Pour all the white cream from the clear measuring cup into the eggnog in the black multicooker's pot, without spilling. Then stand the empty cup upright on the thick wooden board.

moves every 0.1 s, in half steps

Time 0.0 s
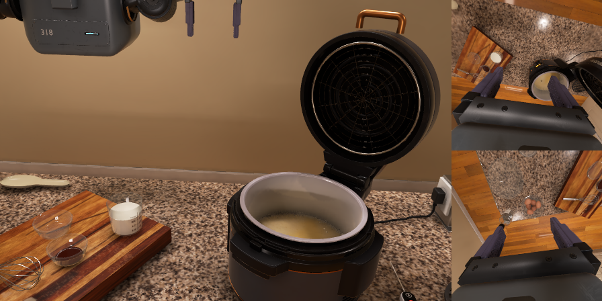C526 R290547432500600500600500495094e335473494 L495543480500600500600500495094e508468555

hold
L497506499500510500500
L494514499499524503500
L491524497502538506500
L489532495500550507500
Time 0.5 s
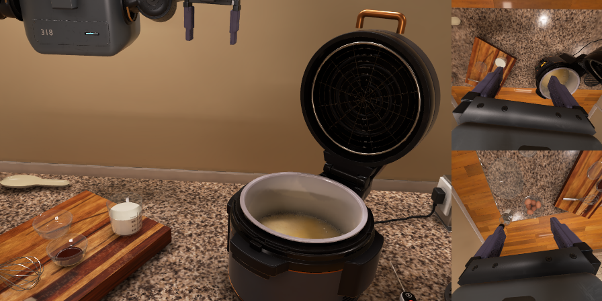C526 R290547432500600500600500495094e335473494 L494547479497600501596503474094e510469554

L485540496499560510500
L481544496498568511500
L479546494496572512500
L481546496494572513500
L479546497493574514500e514514488
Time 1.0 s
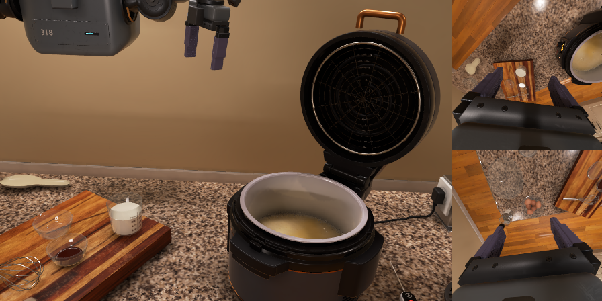C526 R290547432500600500600500495094e335473494 L489558478488599503565510424094e515474550

L478546495490574514500
L478548495488572515500
L479548497487570516500
L479548497484570515500
L478548495481570515500
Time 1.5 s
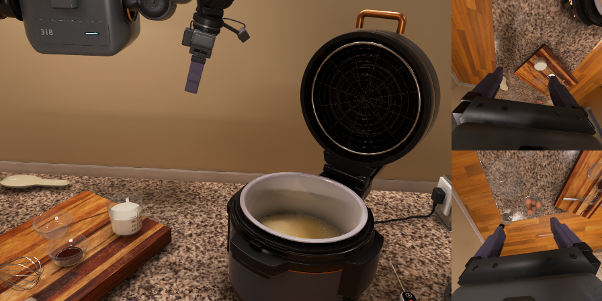C526 R290547432500600500600500495094e335473494 L483573477475597504493502400094e519480546

L478548495479570516500
L476548497478568517500
L477550494473566518500e516526487
L477552494471566517500
L476552492468566517500
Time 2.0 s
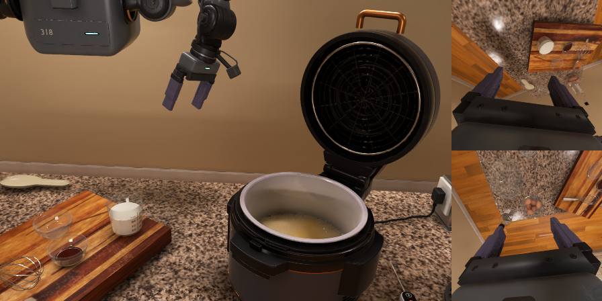C526 R290547432500600500600500495094e335473494 L476587476461592502436475427094e524487541

L474552493465564516500
L476554492462560515500
L475556490458560516500
L475556490454558514500
L475558490451556513500
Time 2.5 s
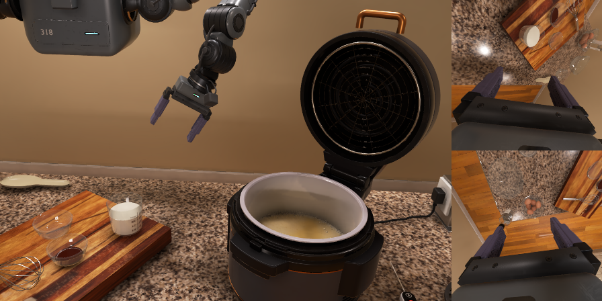C526 R290547432500600500600500495094e335473494 L469602473447585494416447488094e529499538

L473560489449552510500e517548489
L472560487446548509500e515554490
L471560485441544508500e515564497
L472562483436540504500e517572503
L472562480432534499500e516578509
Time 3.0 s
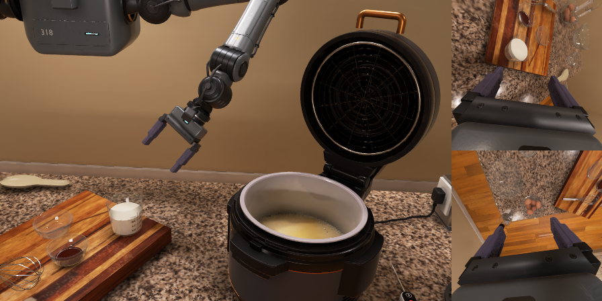C526 R290547432500600500600500495094e335473494 L461619469435572476428454552094e534516536

L474560479432528495500e512586514
L476554482437520491500e508582516
L483546485445514489500
L489538488455508489500
L494530492466504489500
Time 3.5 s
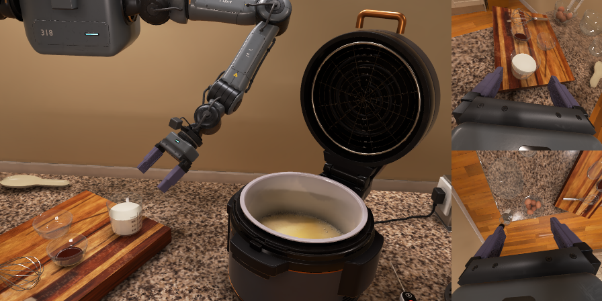C526 R290547432500600500600500495094e335473494 L456632465435559451436494577094e536537541

L497518495480502492500
L499506498
hold
hold
L499502498
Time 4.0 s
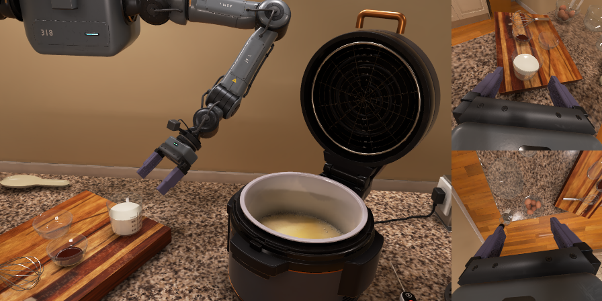C526 R290547432500600500600500495094e335473494 L456634465437558449437500578094e535541542

L489512491
L479526483
L468540473498500501500
L461550466
L458550465
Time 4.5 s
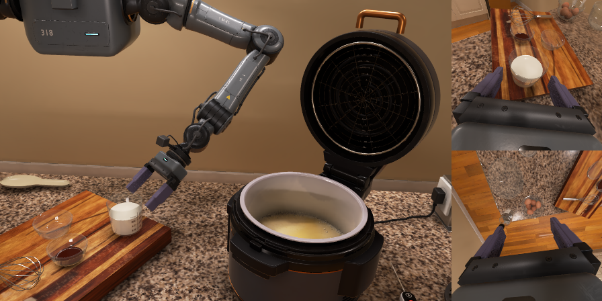C526 R290547432500600500600500495094e335473494 L448644458436557448437500578094e531559545

L462546468
L468538473
L470530477
L477522484
L485514488
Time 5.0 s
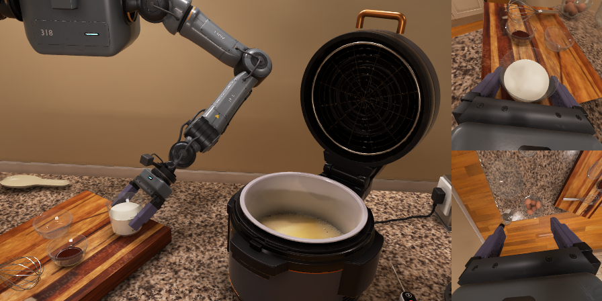C526 R290547432500600500600500495094e335473494 L440653452436557448437500578094e523576542

L493506493
L498502497
hold
hold
L501500502500500500496
hold
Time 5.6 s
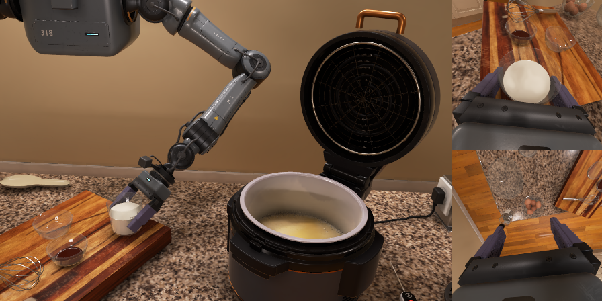C526 R290547432500600500600500495094e335473494 L439653451436557448437500578094e522577542

L500500500500500500496
L499500498500500500496
L500500500500500500496
L500500500500500500496
hold
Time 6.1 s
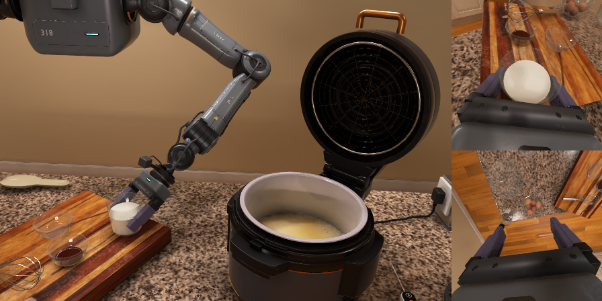C526 R290547432500600500600500495094e335473494 L439653451436557448437500578088e522577542

L500500500500500500496
L500496500500500500505
L500476500
L502452496
L505430489500496500500
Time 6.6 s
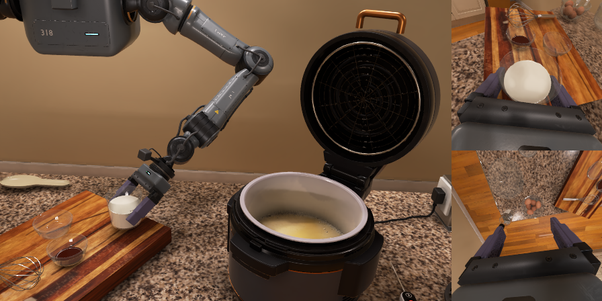C526 R290547432500600500600500495094e335473494 L440646451437557448436500577088e524574541

L508412483500492500500
L514402474500482500500
L519400463500474500500
L521412460500468500500
L523424456498464501500
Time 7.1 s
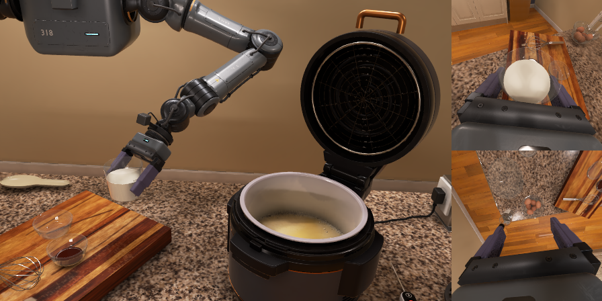C526 R290547432500600500600500495094e335473494 L444622442451558435421500561088e530562540

L528434452498462501500
L533438452500462500500e496506491
L537444451500464500500e493510486
L541448449500464500500
L547452447498462501500
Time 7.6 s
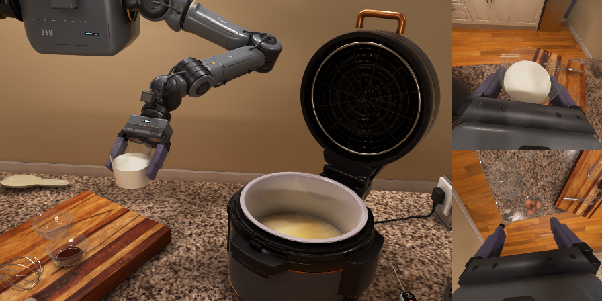C526 R290547432500600500600500495094e335473494 L454606429476557422404500529088e529562536

L551458447498462501500
L556462451500462500500
L560466453500462500500
L567472456500464500500
L569476459500464500500
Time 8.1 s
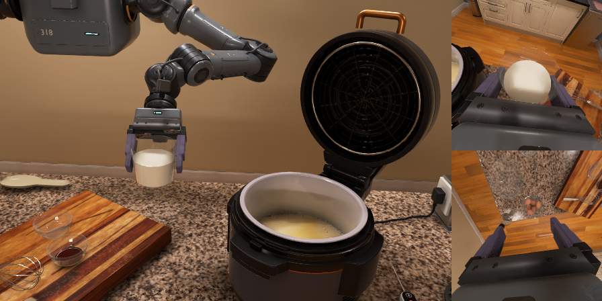C526 R290547432500600500600500495094e335473494 L471597415505557418400500494088e525567528

L573480466501462502500
L574486470502462503500
L574490477502464506500
L573492483501466509500
L572498489502466513500e479522483
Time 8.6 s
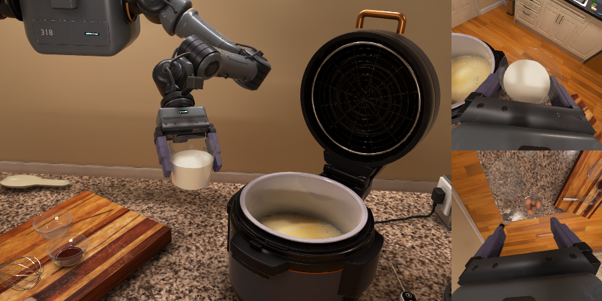C526 R290547432500600500600500495094e335473494 L491594409529560425408494460088e520572520

L569500492501466516500
L568504498502468518500
L570502501500468519500
L574504506496468519500
L578506509496470519500
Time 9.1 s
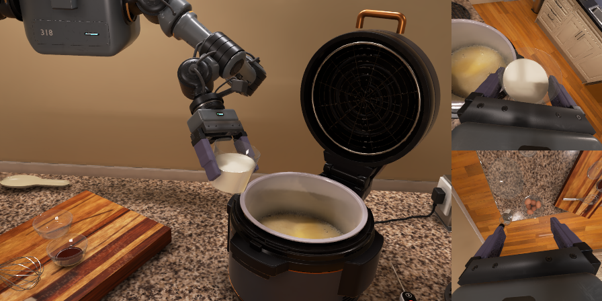C526 R290547432500600500600500495094e335473494 L509595409538565434425480437088e517575518

L581510514497474517500
L579510517497478514500e517494529
L566508516497486509500e517492529
L547504512498494504500
L526500507
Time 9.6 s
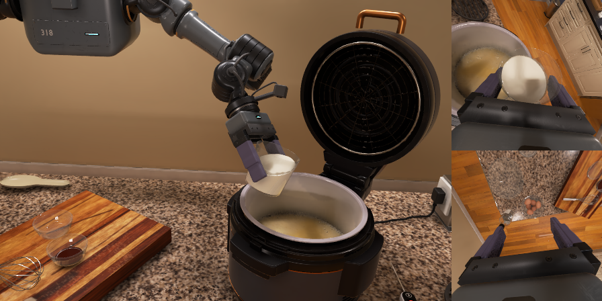C526 R290547432500600500600500495094e335473494 L529598413541568440440471426088e521573525

hold
L500498500
hold
hold
hold
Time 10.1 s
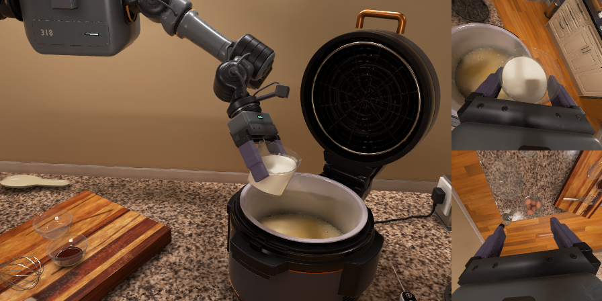C526 R290547432500600500600500495094e335473494 L529598413541568439440471426088e521572526

hold
hold
hold
hold
hold
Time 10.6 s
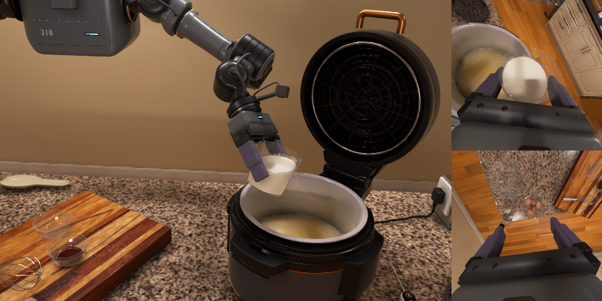C526 R290547432500600500600500495094e335473494 L529598413541568439440471426088e521572526

hold
hold
L501500497497494507500
L500504493495488511500
L502508489493484514500
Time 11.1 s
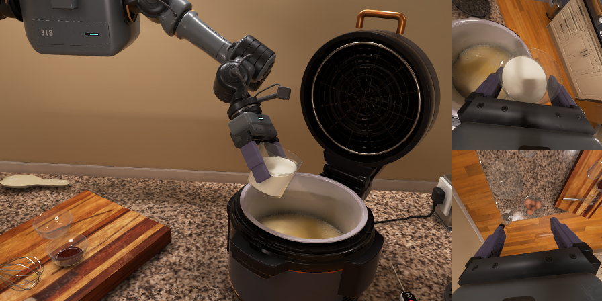C526 R290547432500600500600500495094e335473494 L529598412541569440446466423088e520574525

L503510486492482517500
L506512487492480520500
L507516486489480519500
L507516486488480518500
L508514487488478518500
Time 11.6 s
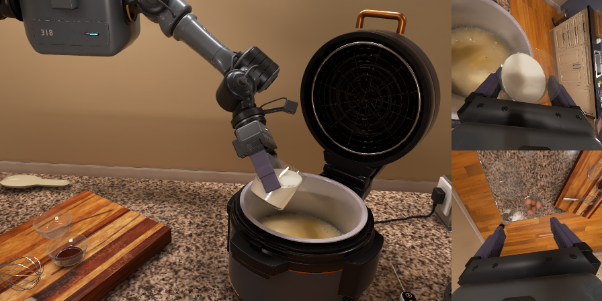C526 R290547432500600500600500495094e335473494 L531603408540571441469450419088e516578522

L508510487488480515500
L508510490488482515500
L506508491488482515500
L506506491489484512500
L507506493489486509500
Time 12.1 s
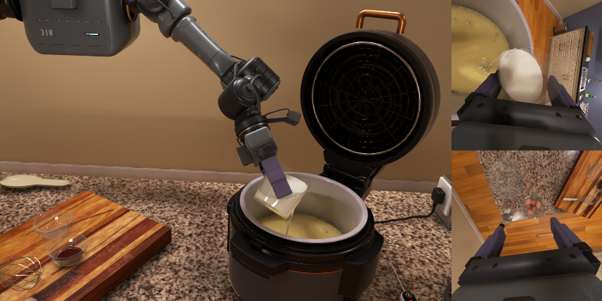C526 R290547432500600500600500495094e335473494 L533605405541569441490439422088e514581521

L507506493489486509500
L507504493488486511500
L507502493488486511500
L508500494489486509500
L508500494489486509500
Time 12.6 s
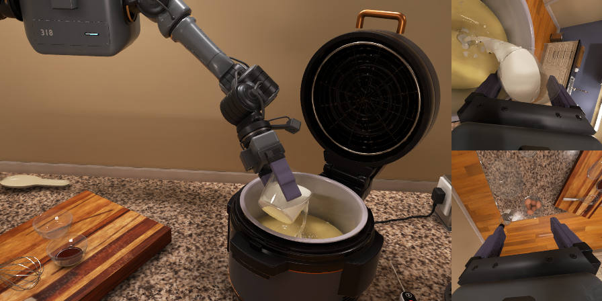C526 R290547432500600500600500495094e335473494 L535607403542567439507431428088e513583522

L508498497487488509500
L508498497487488509500
L509496496487488509500
L508494494487488509500
L508492497487488509500
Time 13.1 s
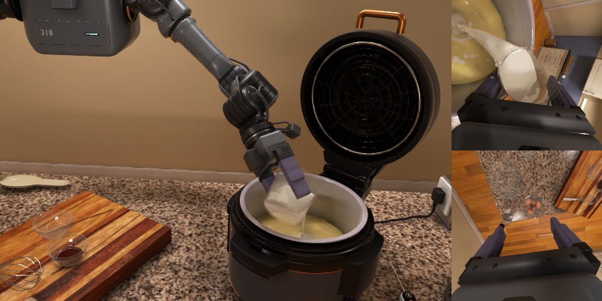C526 R290547432500600500600500495094e335473494 L537606402543563436520424438087e513584524

L509492499486488507500
L509490499486488507500
L507490500486488507500
L507490500484490508500
L508490502484490508500
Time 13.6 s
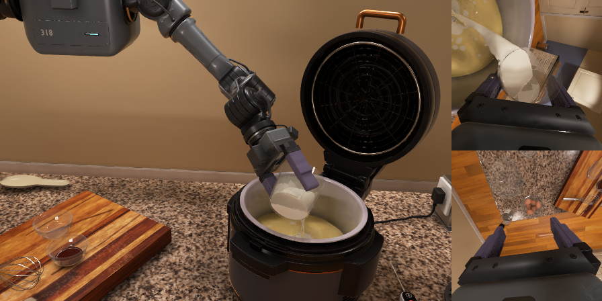C526 R290547432500600500600500495094e335473494 L539603402546557432533418454087e513586527

L508490502484490508500
L507490500483490507500
L508490502483490507500
L509488503483490507500
L509488503478490507500e495510518
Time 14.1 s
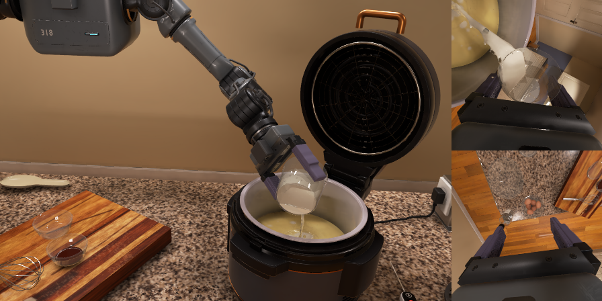C526 R290547432500600500600500495094e335473494 L542600403549549428543414472087e513587531

L509486506476490507500
L508488509474490508500
L510486508472490509500
L510484508469490508500
L509486511467490508500
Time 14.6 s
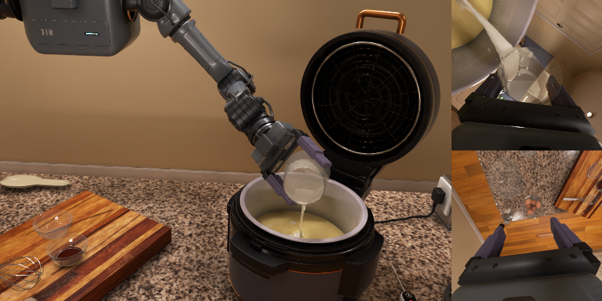C526 R290547432500600500600500495094e335473494 L544596405553532422551414499087e511590537

L507486514467492508500
L505486516467492508500
L507488514467494508500
L504490514468496507500
L504492514473498503500
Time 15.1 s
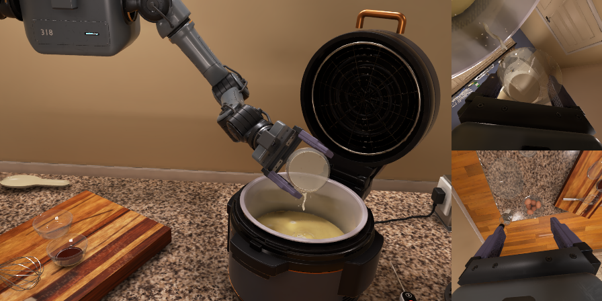C526 R290547432500600500600500495094e335473494 L546593409556512418557422528087e507595542

L503494508481498503500
L502498503
hold
hold
hold
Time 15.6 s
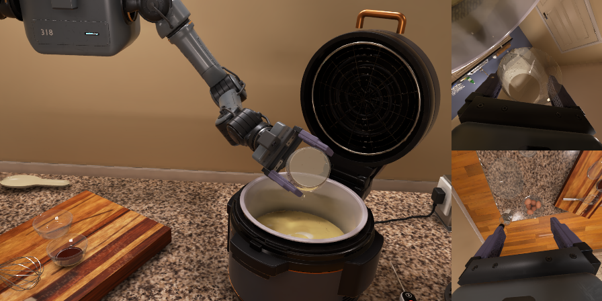C526 R290547432500600500600500495094e335473494 L546593410556507418557425533087e505596543

hold
hold
hold
hold
hold
